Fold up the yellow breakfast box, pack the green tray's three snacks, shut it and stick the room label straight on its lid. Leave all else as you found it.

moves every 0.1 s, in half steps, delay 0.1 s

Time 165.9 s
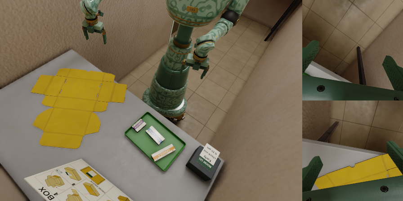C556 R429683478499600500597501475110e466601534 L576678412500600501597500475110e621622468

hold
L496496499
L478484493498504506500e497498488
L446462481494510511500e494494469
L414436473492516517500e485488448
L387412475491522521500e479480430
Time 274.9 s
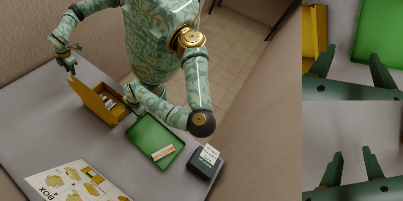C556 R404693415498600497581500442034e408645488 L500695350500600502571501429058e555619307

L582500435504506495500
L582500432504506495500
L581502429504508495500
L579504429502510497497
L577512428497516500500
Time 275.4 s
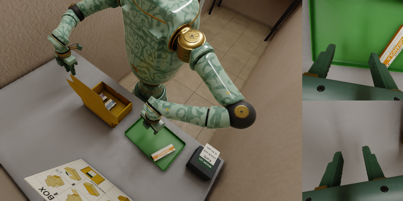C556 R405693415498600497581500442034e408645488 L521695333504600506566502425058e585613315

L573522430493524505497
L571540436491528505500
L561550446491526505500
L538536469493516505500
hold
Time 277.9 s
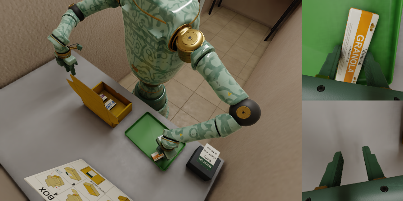C556 R404693415498600497581500442034e408644488 L537721312500600500548500412039e589615317

hold
hold
L500498500
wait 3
L498454503
L493410509500496500500
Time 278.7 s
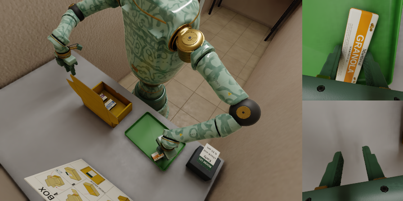C556 R404693415498600497581500442034e408644488 L537721312500600500548500412037e589615317

L483394522500490500500
L470402535501486498500
L452426551501482498500
L437452567501482498500
L425476579501482498500
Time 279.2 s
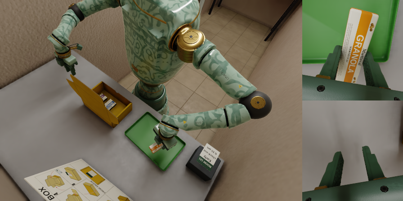C556 R405692416498600497581500442034e408644488 L531698318500600500556500417037e595610320

L423490582501482498500e415518453
L421496581503484500500
L421496575502484501500
L418498575502484501500
L413498572500486500500
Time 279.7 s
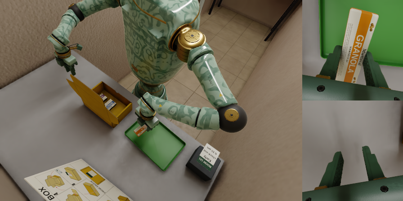C556 R404693415498600497581500442034e408644488 L510695339501600501568500427037e572615310

L408498565500490500500
L406500561500492503500e368510503
L406500558500490503500
L404502557499490502500
L404502557499492502500
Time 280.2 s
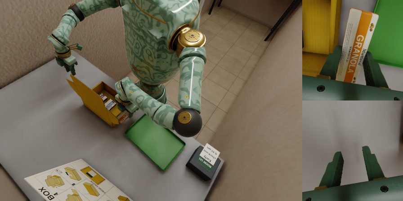C556 R404693415498600497581500442034e408645488 L487695355501600501575500434037e538619308

L411500552500492503500
L443498534
hold
hold
hold
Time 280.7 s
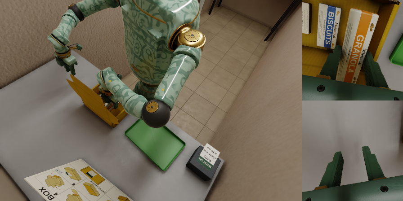C556 R404693416498600497581500442034e408645488 L469695366500600500579500438037e517621315

L500500500
hold
L500522500
L501562498
L501594498
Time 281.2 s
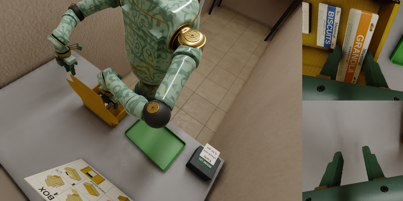C556 R404693416498600497581500442034e408644488 L469697366500600500579500438037e517622315

L501604498
L502590501
L502562501
L502532501499500502509
L502512501
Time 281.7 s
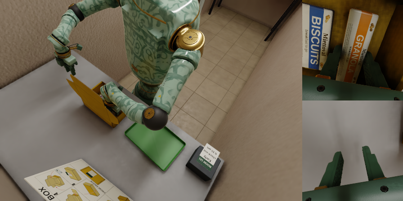C556 R404693415498600497581500442034e408645488 L469720366500600500579500438037e518636319

L500502500500500500500
hold
hold
hold
L502458501
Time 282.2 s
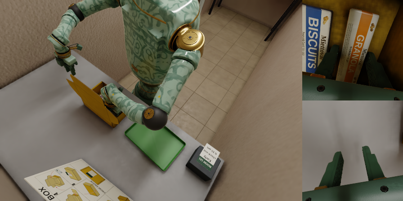C556 R404693415498600497581500442034e408645488 L469721366500600500579500438046e518637320

L502416501
L503396502
L512400504
L531412512499500502500
L555426521496500502500
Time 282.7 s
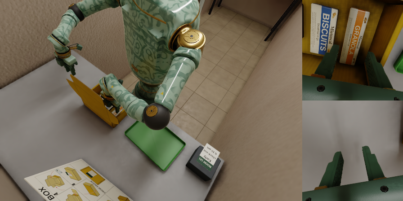C556 R404693415498600497581500442034e408645488 L470702366499600500579501438046e518626315

L573436527495500503500
L576448529495500503500
L551470520
hold
hold
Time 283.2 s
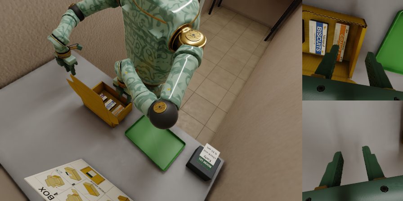C556 R405692416498600497581500442034e408645488 L485688372496600496578501438046e522616312

hold
L502498501 B499500501
B493498506
B480493516
B466488527
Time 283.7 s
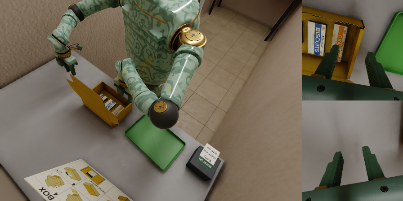C556 R405693415498600497582500442034e408645488 L486688372497600497579501439046e523616313

B455484537
B448481543
B445480545
B446480544
B450482541
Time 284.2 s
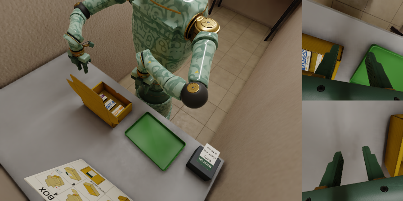C556 R422692421498600497589500454034e415644494 L508688389497600496586501450046e552616335

B459486534
B471490524
B486495512
hold
hold
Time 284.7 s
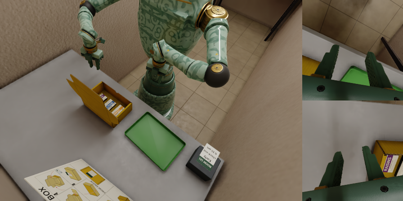C556 R435692428498600496593500463034e420645499 L525687405497600495591501459046e574616356

hold
hold
hold
hold
R491480485498484499506 L487490477499516502497
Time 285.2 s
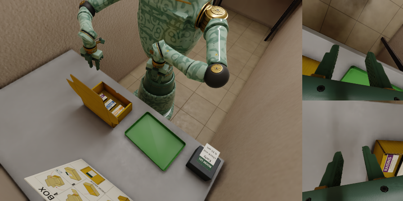C556 R435692427498600497593500463034e420644498 L524688404497600496591501459046e574616355

R483460474496468499500 L478480457499530504496
R479450468494462498500 L474476446499538504500
R479452468494462498500 L472478445499538504497
R478452470494460498500 L471478446499538504500
R476452469494460498500 L472478448499538504500
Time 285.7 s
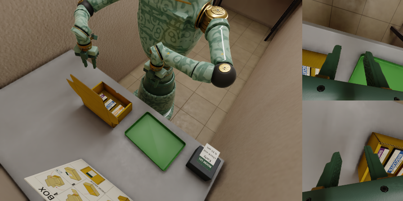C556 R431684421502600493599498488040e419641495 L519683394494600496578503438039e580613354

R478452467494460498500 L474476446498538506500
R479456465494462498500 L474476446498538506500
R479460465494462498500 L472478448499538504500
R476464463493462499500e508494463 L472478448499538504500
R475472460493462499500 L472478448498538506500
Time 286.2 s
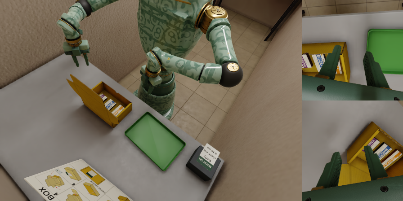C556 R425672412508599489597495524040e419636487 L511678380488599499553505415039e585612354

R475476457494462498500 L474476446498538506500
R475480455494460498500 L474476446498538503500
R472486452493460499500 L472476448498538503500
R470490451493462499500 L471478449498538506500
R470492448493462499500 L471478449498538506500
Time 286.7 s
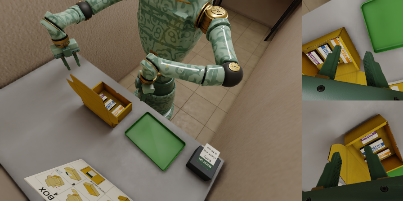C556 R419666402514598487584495553040e423634475 L505672367485599503524506403039e584612354

R471492449493462499500 L471478449498538506500
R474494452493464499500 L468480450499538504500
R484496469497478500500 L467484451499538504500
R493498489499492502500 L465486454496538505500
L463488456496538505500
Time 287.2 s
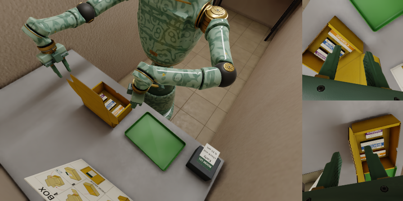C556 R411665388521597487561497579040e430626459 L496667352482598509486506401039e578613355

L459490458498538506500
L456492455498538506500
L455492454498538506500
L456492455496538505500
L460492461498534503500
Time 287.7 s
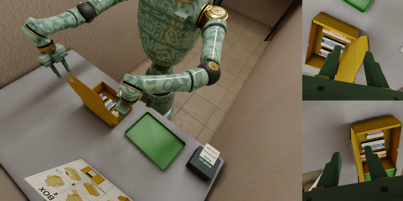C556 R411665388520597487561498579040e430626459 L485664340481597514452504412039e563614357

L474496475498522503500
hold
hold
hold
hold
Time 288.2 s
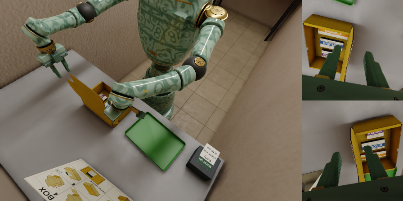C556 R411665388520597487561498579040e430626459 L479664335482597517438502421039e553614361

hold
L499498502
L500496503
hold
hold
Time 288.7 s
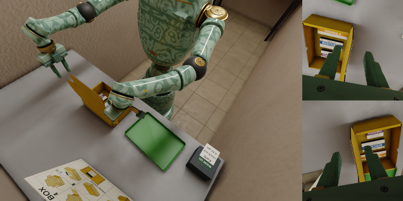C556 R411665388520597487561498579040e430626459 L479664335482597516438502421039e553614361

hold
R518520486501500498500 L482520516
R535542474501502498500 L465542531
R537554473503502500500 L465554531
R525548481 L475548521
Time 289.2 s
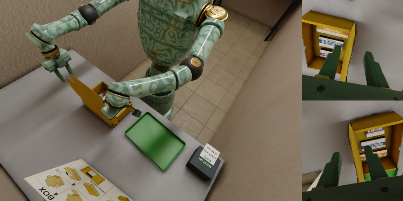C556 R414669386521597487561497579040e432628457 L476668338482597516438502421039e550616362

R515528491500500500500 L490528513
L498508506
hold
R500498503500500500497 L500500500500500500497
R499500502500500500496 L500500500500500500496
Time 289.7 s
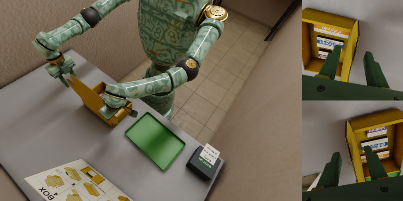C556 R417676383521597488562497578040e435630455 L473674341482597516438502421039e547619364

R500500500500500500497
L502498501500500500497
R502498501500500500497
L502498501500500500497
R500498503500500500497
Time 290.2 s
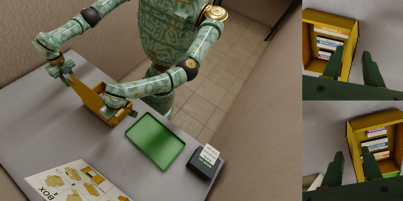C556 R417676383521597488562497578031e435630455 L473675341482597516438502421029e547619364

L500498500500500500497
R502498501500500500497
L502498501500500500497
R500500500500500500497
L502500501500500500497
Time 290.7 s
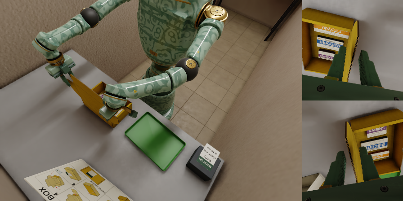C556 R417676383521597488562497578025e435630455 L472674341482597517438502421023e547619364

R500498500500500500497
R502498501 L499500502500500500497
R502498501500500500497
L502498501500500500497
R500498500500500500497
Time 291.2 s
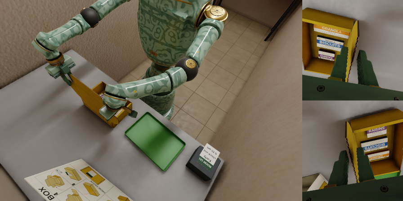C556 R417676383521597488562496578016e435630455 L472675341482597517439502421017e547619364

L502498501500500500497
R502500501500500500497
L500498500500500500497
R502500501500500500497
L502498501499500502497
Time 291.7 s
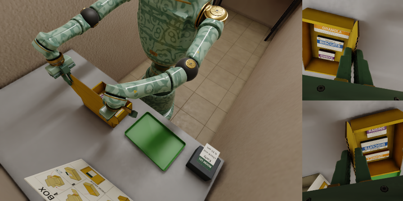C556 R417676383521597488562496578009e435630455 L473674341482597517439502421006e547619364

R500498500500500500497
L500500500500500500500
hold
R500498503
hold
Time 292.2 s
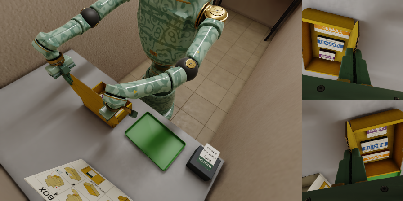C556 R417676383521597488562497578001e435630455 L473674341482597517438502421002e547619365

R502498501500500500508
hold
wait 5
R502496501
hold
hold
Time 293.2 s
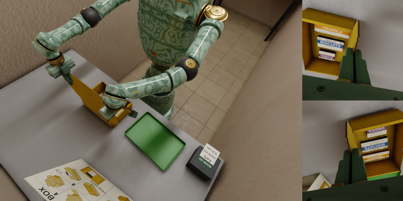C556 R417676383521597488562497578002e435630455 L473674341482597517438502421002e547619364

hold
R505498504500514500500 L501500506497484500500
R508498506500530500500 L503500510497470500500
R509496507500538500500 L506500512498464499500
R511496506500538500500 L504500511500462500500
R511496506500538500500 L504500511500462500500
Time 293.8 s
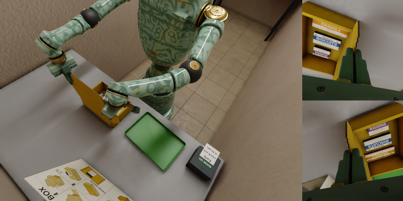C556 R418676384518597485572497569002e433634459 L473674342480597514450502414002e551620362

R511498506500538500500 L504500511500462500500
R511498506501538498500 L503500512498462499500
R510498503501538498500 L500498513498462499500
R510498503500538500500 L500498513500464500500
R513498503500538500500 L500498513500464500500e507486495
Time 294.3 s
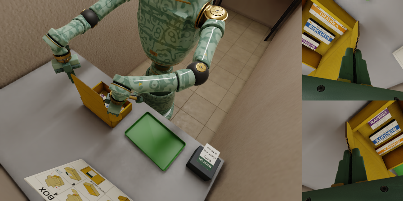C556 R420675386512597481591497542002e431638464 L474674344477597506482501402002e557619360

R513498503500538500500 L500498513500462500500
R513498503501538498500 L499498512500462500500
R512498501501536498500e504508501 L499498512500464500500
R513498500500536500500 L496498512498464499500
R514498498500538500500 L496498512500462500500
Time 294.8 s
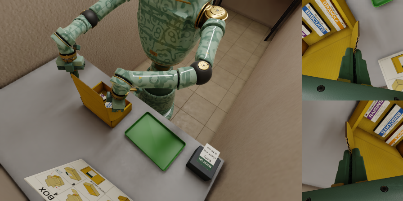C556 R423675386503598478600498506002e430640467 L474674347477597497518501402002e559616359

R514496498501538498500 L496498512500462500500
R512496497501536498500 L496498512500464500500
R512498497500538500500 L496498512498464499500
R512498497500538500500 L493498512500464500500
R511496496500536500500 L491498511500464500500
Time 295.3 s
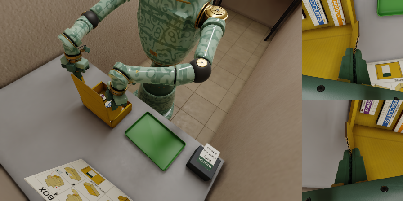C556 R426675386495598479596499472002e431640466 L473674349480597489550501414002e556614359

R512496494500536500500 L493498509500464500500
R512496494500536500500 L493498509500464500500
R512498494500536500500 L493500509498464499500
R511498496499534502500 L493500512497466500500
R515502504491522505500 L504506518487478510500
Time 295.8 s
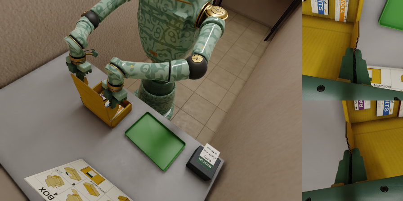C556 R428675385487598483581500442002e432639463 L472674351485597483576500435002e552611361

R517504514483508512500 L513512526475492519500
R521508519479502514500 L522516530470500522500e538498484
R518508519479500514500 L522518533470502522500
R518508519480498515508 L521524529470504522500
R518508519479498517500 L517528526467504522500
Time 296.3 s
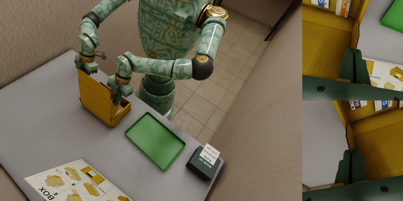C556 R432677388475592471575499434002e431646471 L475677357473589463582501443002e558611359

R520516520475498519500 L519534525467504522500
R518522522473498522500 L517538524468504521500
R518526522471498523500 L517538524470504519500
R518526522471498523500 L515536522470504519500
R518526522472496526500 L514538518470502519500e495560516
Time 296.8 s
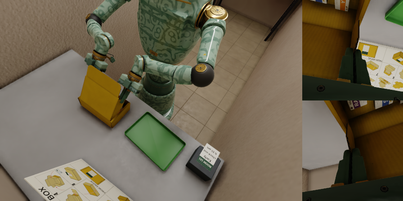C556 R436682394459576450576498435002e431655485 L480683363454566440580502441002e562621359

R518526522472496526500 L512542514471502521500
R516530518470498525500 L509544512471502521500e505580527
R513534513469500524500 L509544512470500519500e517596536
R513538510469498524500 L510544510470500519500e522596543
R513538510470498525500 L510540510473500515500e522580543
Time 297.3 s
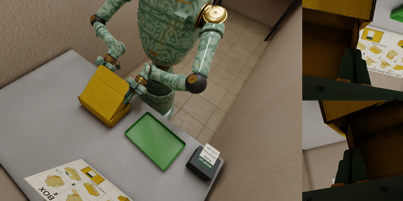C556 R440690399445548432577498436002e434662498 L483692367442535426579503439002e563641365

R513538510471500523500 L505514504493500499500
R511530509474500520500 L497486495516500482500
R506506502494498508500 L491468488530500475500
R499486494516498490500 L490462490531500474500
R494472488530500478500 L490460490531500474500e496442469
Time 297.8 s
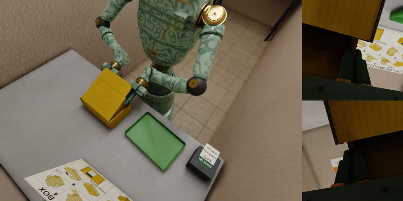C556 R441697401439522424578498437002e439667502 L483694367442531425580502439002e567646367

R493470487531500476500e477478477 L492464491530500475500e494444472
R491468488531498476500 L494476495520500485500
R493468489529498479500 L496488499
R498476493518498486500
hold
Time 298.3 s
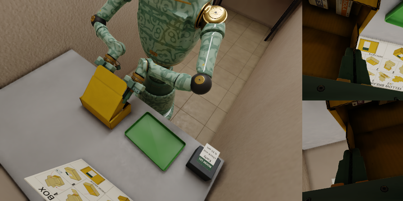C556 R439689398447553434577499437002e434662497 L482687365451559436580501440002e567636362

hold
hold
R503498500503498500516 L499498502497502500516
hold
hold
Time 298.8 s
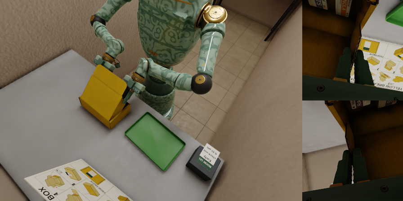C556 R439688398449557436578499437018e433662496 L481686366450559436579502439018e567636361

R502500501500500500500
R510490516 L504508501492500504500
R528470545502498501500e499502524 L511520509482504514500
R521460557507492501532 L518530516475506519500
R493464551514480501500 L520532520474508520500
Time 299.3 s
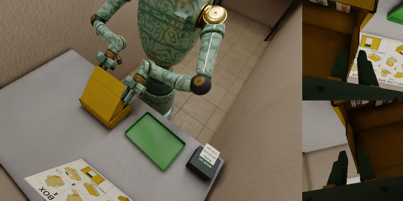C556 R443684404450558436579499438024e434662498 L483689367446550432578501438018e568638363

R467472538520472503500 L517532521473508522500
R456474534523470503500 L517534521473508522500e505542522
R456472529523470503500 L516528518479510517482e506526515
R459468526523470503500 L512514507490514510500e514504498
R467462520523468503540 L507506501498514503500e517490491
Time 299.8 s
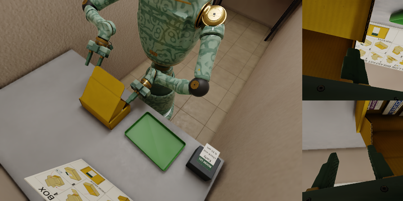C556 R435676413464568436591511460050e422648510 L487697371434525429573500432000e570649368

R474458510523470503500
R480450502523470503500
R487444494523470503500 L500500500
R491440488523468503500
R496442486523470503500
